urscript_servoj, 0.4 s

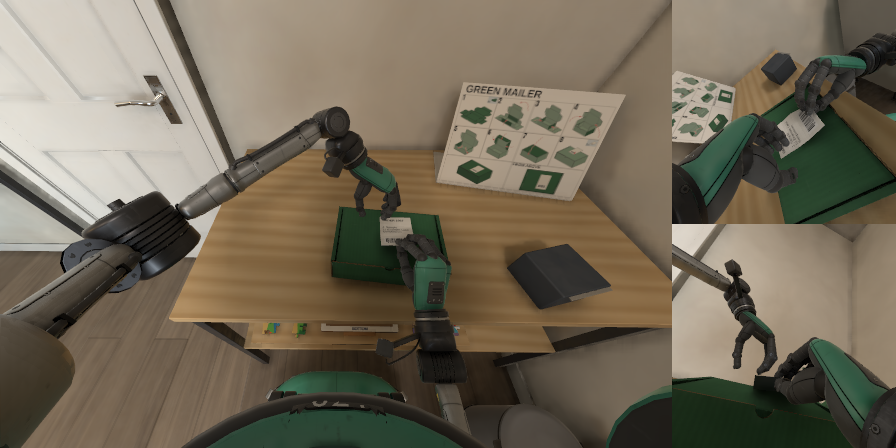R joints -38 -10 -4 123 159 -28 -152, 394 -138 111, 92 23 -32, 37 -22 90, 0, tips 16 42 124, 22 53 125, 5 57 124, -12 56 121, -27 52 109. L joints 69 13 -63 76 87 -77 -42, 477 -83 125, -8 1 -100, 11 99 0, 34, tips 15 -22 125, 21 -71 125, 4 -72 125, -12 -73 121, -27 -75 109. Torso joints 269. Base. Head 1 45. Camera 123 1 517, 63 1 -78, 1 -100 0
servoj([-0.6673, -0.1784, -0.0764, 2.1552, 2.7803, -0.4807, -2.6513]) # right
rq_move(255) # right
set_thumb([0.016, 0.042, 0.124]) # right
set_index([0.022, 0.053, 0.125]) # right
set_middle([0.005, 0.057, 0.124]) # right
set_ring([-0.012, 0.056, 0.121]) # right
set_little([-0.027, 0.052, 0.109]) # right
servoj([1.1972, 0.2283, -1.0959, 1.3220, 1.5143, -1.3390, -0.7317]) # left
rq_move(164) # left
set_thumb([0.015, -0.022, 0.125]) # left
set_index([0.021, -0.071, 0.125]) # left
set_middle([0.004, -0.072, 0.125]) # left
set_ring([-0.012, -0.073, 0.121]) # left
set_little([-0.027, -0.075, 0.109]) # left
set_torso([0.269])
set_base([0.000, 0.000, 0.0000])
set_head([0.0119, 0.7886])

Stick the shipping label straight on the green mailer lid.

servoj([-0.6686, -0.1803, -0.0794, 2.1561, 2.7781, -0.4807, -2.6543]) # right
set_thumb([0.017, 0.047, 0.122]) # right
set_index([0.021, 0.047, 0.123]) # right
set_middle([0.004, 0.055, 0.123]) # right
servoj([1.2098, 0.0316, -1.1242, 1.0838, 1.4943, -1.3080, -0.7636]) # left
rq_move(163) # left
set_thumb([0.015, -0.022, 0.124]) # left
set_index([0.021, -0.072, 0.125]) # left
set_base([0.000, 0.000, 0.0001])
set_head([0.0094, 0.7880])
